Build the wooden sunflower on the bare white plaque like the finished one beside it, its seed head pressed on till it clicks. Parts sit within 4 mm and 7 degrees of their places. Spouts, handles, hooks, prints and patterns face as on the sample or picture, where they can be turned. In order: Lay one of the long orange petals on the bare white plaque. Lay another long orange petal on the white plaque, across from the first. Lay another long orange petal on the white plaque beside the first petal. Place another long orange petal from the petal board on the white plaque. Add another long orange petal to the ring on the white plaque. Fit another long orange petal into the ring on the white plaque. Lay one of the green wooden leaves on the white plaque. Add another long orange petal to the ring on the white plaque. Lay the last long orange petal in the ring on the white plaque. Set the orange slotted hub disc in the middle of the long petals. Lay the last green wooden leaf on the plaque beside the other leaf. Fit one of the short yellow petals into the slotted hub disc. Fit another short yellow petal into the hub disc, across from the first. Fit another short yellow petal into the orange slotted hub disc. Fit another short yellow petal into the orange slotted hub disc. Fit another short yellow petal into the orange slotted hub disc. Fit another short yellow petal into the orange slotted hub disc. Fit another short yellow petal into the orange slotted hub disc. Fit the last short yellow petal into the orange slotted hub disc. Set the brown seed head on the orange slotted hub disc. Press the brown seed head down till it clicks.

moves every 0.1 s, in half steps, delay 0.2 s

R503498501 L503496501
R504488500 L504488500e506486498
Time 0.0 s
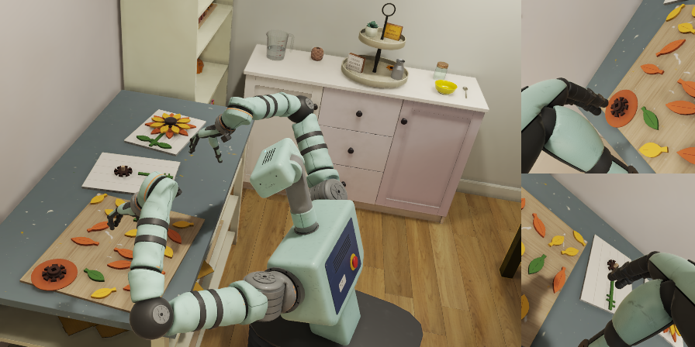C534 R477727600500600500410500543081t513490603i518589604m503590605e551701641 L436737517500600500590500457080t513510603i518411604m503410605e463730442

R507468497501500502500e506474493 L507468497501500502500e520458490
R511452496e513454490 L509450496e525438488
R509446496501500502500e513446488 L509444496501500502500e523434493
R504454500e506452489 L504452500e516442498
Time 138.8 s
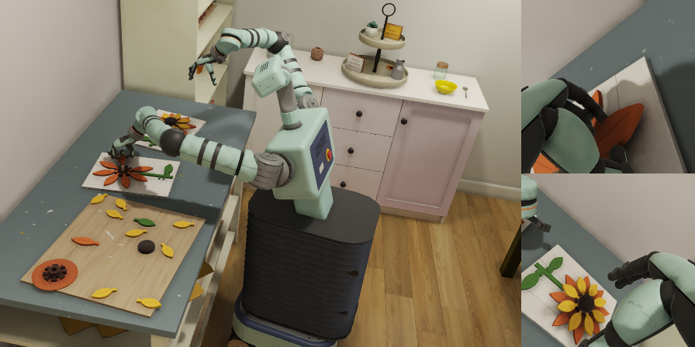C534 R464722723501600500406500534081t513490603i518589604m503590605e535695770 L394791681498600500595502532017t513482591i514441592m505463557e452731622

L503496497502498499500
L504498494501496497500
hold
L501500497
L499502496
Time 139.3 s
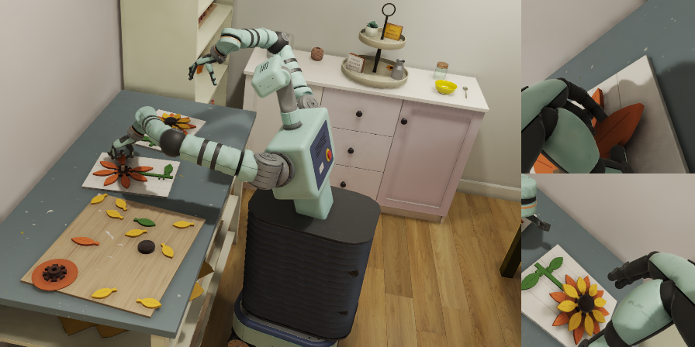C534 R464722723501600500406500534081t513490603i518589604m503590605e535695770 L394791680500600500594500533017t513482591i514441592m505463557e452731622

L497504497
L499504498
L504504499
L504504499
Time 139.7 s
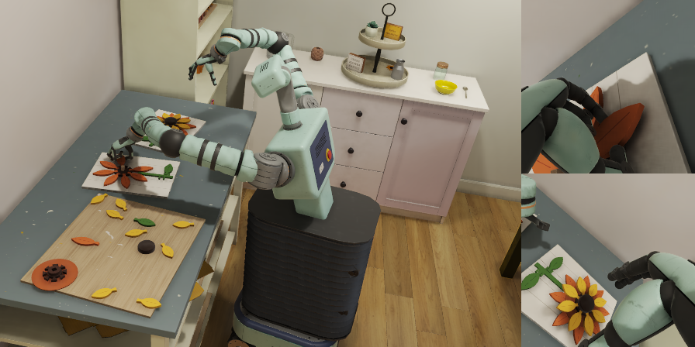C534 R464722723501600500406500534081t513490603i518589604m503590605e535695770 L393793680500600500594500533017t513482591i514441592m505463557e451733622

hold
hold
L504498499
hold
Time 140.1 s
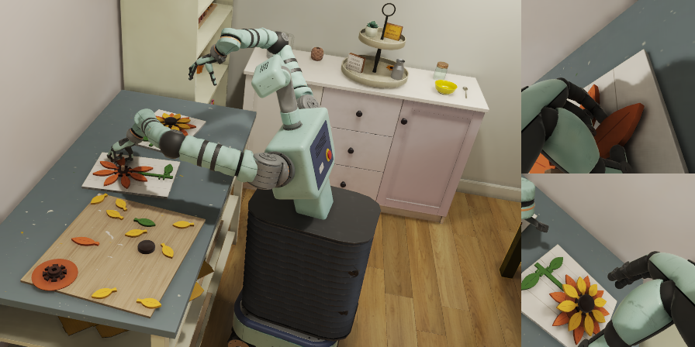C534 R464722723501600500406500534081t513490603i518589604m503590605e535695770 L394794680500600500594500533017t513482591i514441592m505463557e451733622

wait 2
Li500501500
Lt500501500i500499500
Lt500502500i500499500
Lt500503500i500498500
Lt500503500i500498500
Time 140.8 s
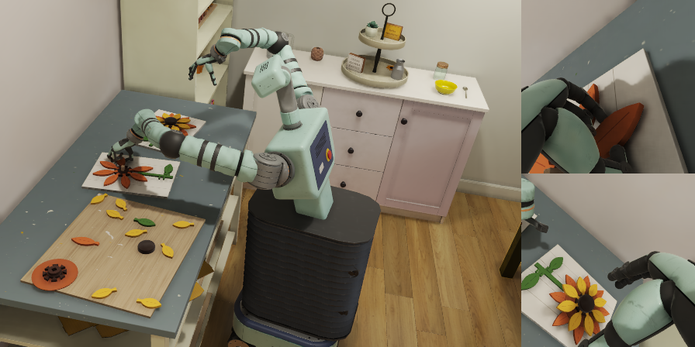C534 R464722723501600500406500534081t513490603i518589604m503590605e535695770 L394794680500600500594500533019t513483591i514440592m505463557e451733622

Lt500503500i500497500
Lt500501500m500500503
Lm500500504
Lm500500504
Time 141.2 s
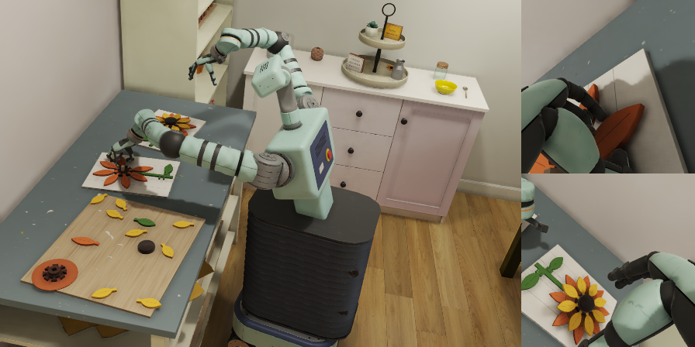C534 R464722723501600500406500534081t513490603i518589604m503590605e535695770 L394794680500600500594500533023t513486591i514437592m505463557e451733622

Lm500500503
hold
L504496499
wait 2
L501496497
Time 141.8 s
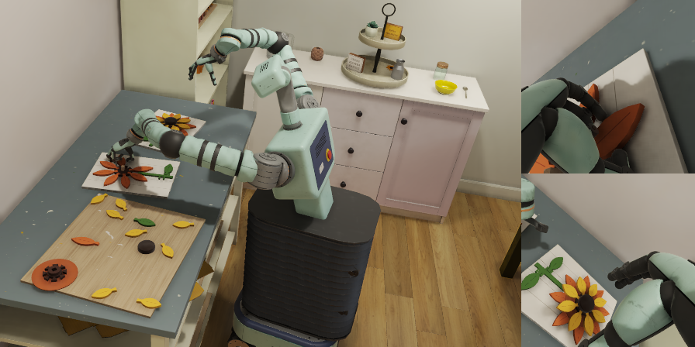C534 R464722723501600500406500534081t513490603i518589604m503590605e535695770 L394794680500600500594500533023t513486591i514436592m505463562e451733622

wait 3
L504480499t500501500i499498500
L503466497
L502466484500496500500
L500472468500492500500
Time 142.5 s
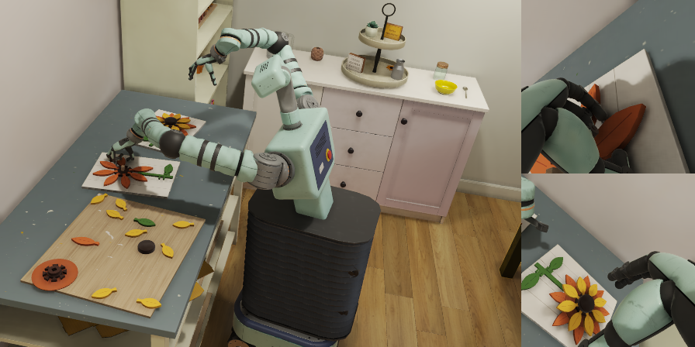C534 R464722723501600500406500534081t513490603i518589604m503590605e535695770 L394791680500600500594500533024t513486591i513435592m505463562e452731622

L499474444500486500500
L499478423500480500500
L498486410500476500500
L497492402498472501500
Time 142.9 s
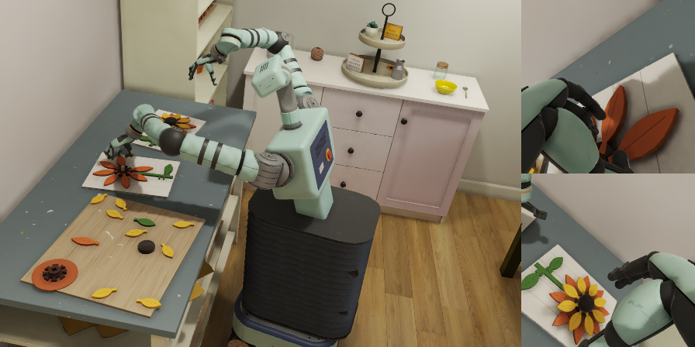C534 R464722723501600500406500534081t513490603i518589604m503590605e535695770 L393786671499600500591500541025t513487591i513434592m505463562e452726613

L498500398498472501500
L499504397500472500500e504506440
L499504395500472500500
L497504396499472498500
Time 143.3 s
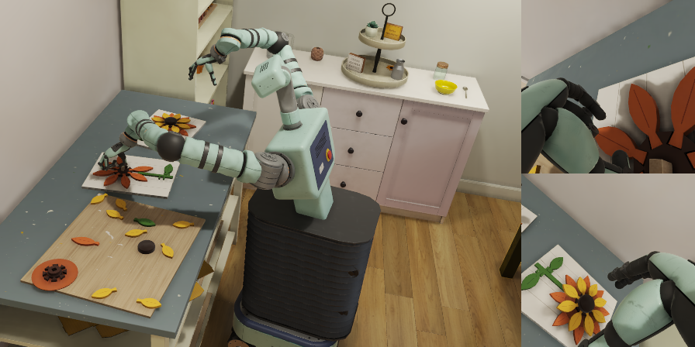C534 R464722723501600500406500534081t513490603i518589604m503590605e535695770 L392786646499600500579501561025t513487591i513434592m505463562e453725599

L498504398499472498500
L498504399498470501500
L498502398498470501500
L498502398500472500500
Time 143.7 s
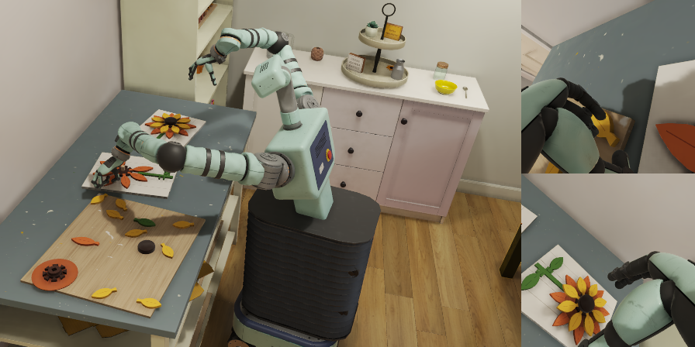C534 R464722723501600500406500534081t513490603i518589604m503590605e535695770 L391787623499600500564501577025t513487591i513434592m505463562e456725586

L500502399500472500500
L499500397497472499500
L498498398497472499500
L498500399500472500500
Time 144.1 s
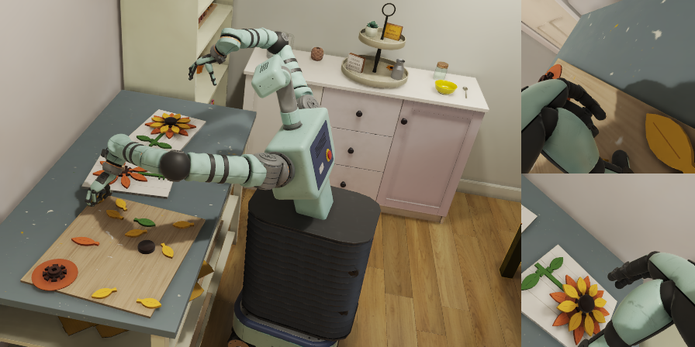C534 R464722723501600500406500534081t513490603i518589604m503590605e535695770 L391789603499600500548500588025t513487591i513434592m505463562e460725576

L498500399500472500500
L497498402498474501500
L498498415498478501500
L500500431498480501500
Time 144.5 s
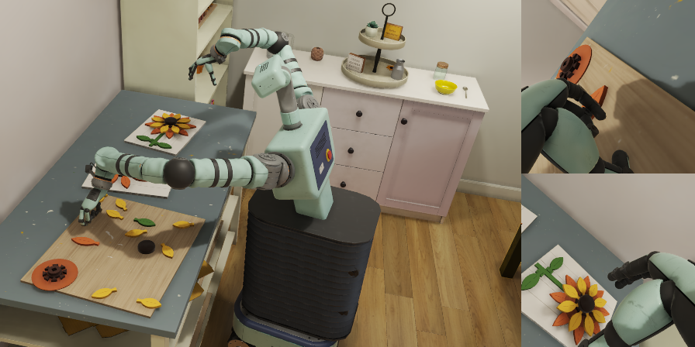C534 R464722723501600500406500534081t513490603i518589604m503590605e535695770 L389789578500600500526500597025t513487591i513434592m505463562e463727570

L502502452498486501500
L502504473498492501500
L502500488
hold
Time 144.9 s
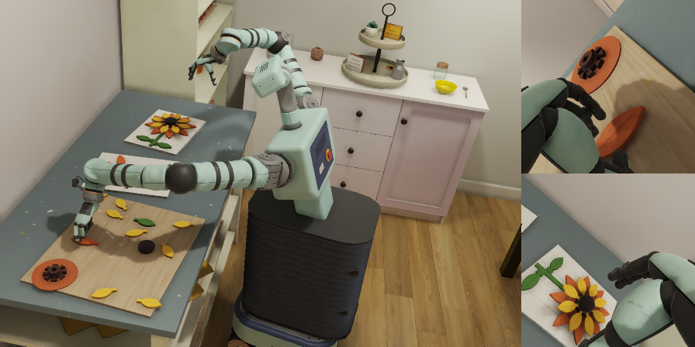C534 R464722723501600500406500534081t513490603i518589604m503590605e535695770 L389791566500600499515501599025t513487591i513434592m505463562e463728568

hold
L503496501
L503498501
L503504503
L507512506
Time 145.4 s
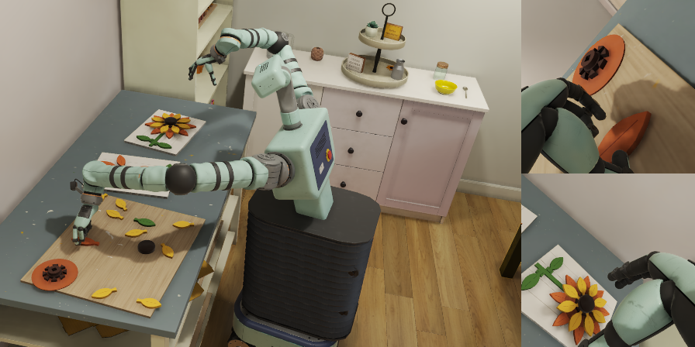C534 R464722723501600500406500534081t513490603i518589604m503590605e535695770 L389791565500600499515501599025t513487591i513434592m505463562e463729568

L506514504
L503512501
L503506501
L503502501
